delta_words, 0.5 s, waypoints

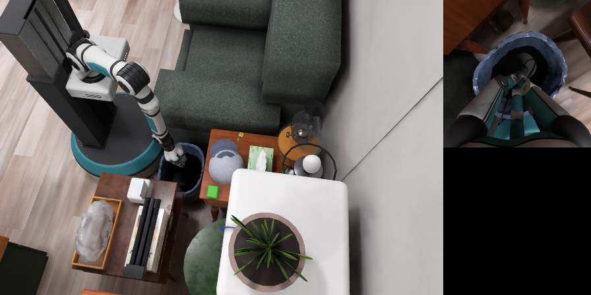R -220 1671 676, 29 93 -22, -93 33 15, 0, tips 0 -7 148, 8 -4 151, 6 6 151, -3 4 150, -9 -5 147. Camera 2089, 0 91 42, 100 0 0

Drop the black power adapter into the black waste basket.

R right 1 down 108 near 5 tipnear 1 tipright 1 open 50t500530478i456515464m472463465r526465465l534513469
